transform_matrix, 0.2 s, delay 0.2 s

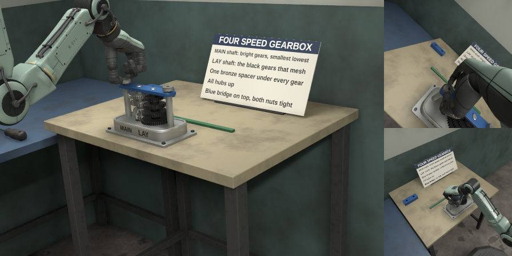R 515 83 135, 1 1 -100, 98 20 1, 12, tips 22 33 128, 24 77 130, 8 52 89, -14 48 79. Base. Camera -427 -1104 494, 67 67 -32, 69 -72 -6
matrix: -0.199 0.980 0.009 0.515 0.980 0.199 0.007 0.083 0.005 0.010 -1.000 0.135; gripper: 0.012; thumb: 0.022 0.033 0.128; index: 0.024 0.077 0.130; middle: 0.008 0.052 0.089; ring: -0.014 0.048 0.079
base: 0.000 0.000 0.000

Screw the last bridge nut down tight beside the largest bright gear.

matrix: 0.111 0.994 0.016 0.514 0.994 -0.111 0.000 0.081 0.002 0.016 -1.000 0.135; gripper: 0.000; thumb: 0.024 0.052 0.121; index: 0.027 0.059 0.122; middle: 0.008 0.052 0.082; ring: -0.014 0.048 0.073
